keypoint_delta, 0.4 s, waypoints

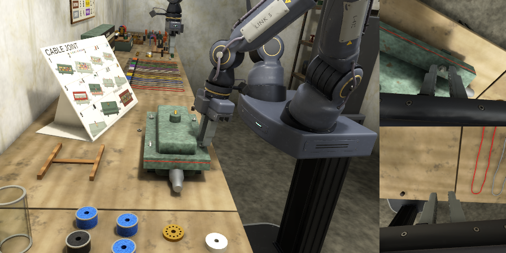R -62 208 1365, 0 100 0, -23 0 97, 18. L 69 331 729, -13 99 -2, 46 4 -89, 18. Base. Camera 427, 4 38 92, 100 -9 0

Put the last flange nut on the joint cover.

R500500500 L520462535510501497486498493 B500500500
